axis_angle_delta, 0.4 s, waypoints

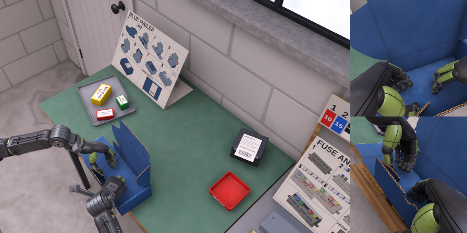R 435 45 868, -5 23 -97, 90 43 5, 75, tips 15 2 125, 21 92 126, 4 91 125, -12 93 121, -28 94 108. L 481 130 893, -11 -47 -88, -99 9 7, 34, tips 16 -24 124, 21 -72 125, 4 -73 125, -13 -73 122, -27 -75 109. Base. Camera 236 -541 2012, 43 47 -77, 74 -67 0

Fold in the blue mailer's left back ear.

right position: -0.1 -0.1 -1.3; rotation: -0.33 0.94 -0.02 2.6; gripper: 8.1; thumb: 0.0 0.0 0.0; index: 0.0 0.0 0.0; middle: -0.2 1.3 0.2; ring: -0.1 0.1 0.1; little: 0.0 0.0 0.0
left position: 4.1 8.4 0.2; rotation: -0.54 0.09 -0.84 6.8; gripper: 3.7; thumb: -0.1 0.3 0.0; index: 0.0 0.0 0.0; middle: 0.0 0.0 0.0; ring: 0.0 0.0 0.0; little: 0.0 0.0 0.0
base: 0.0 0.0 0.0
